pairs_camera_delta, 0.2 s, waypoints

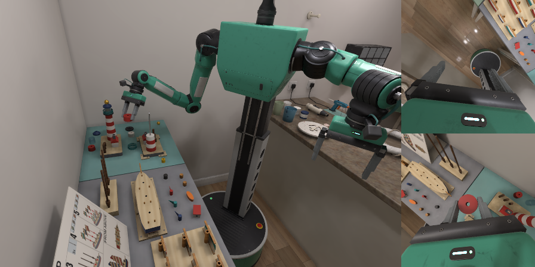R -365 -86 1080, -29 96 -3, -91 -27 31, 45. L 369 82 571, -7 86 50, -82 -34 46, 110. Base. Camera 782, 7 -86 -50

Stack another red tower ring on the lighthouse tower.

R: position x=+29 y=-24 z=+26 rotation rx=+1.5 ry=-14.9 rz=-9.0 grip=-6 | L: position x=+0 y=+0 z=+0 rotation rx=-0.1 ry=+0.0 rz=+0.0 | base forward=+0 left=+0 turn_left=+0.0
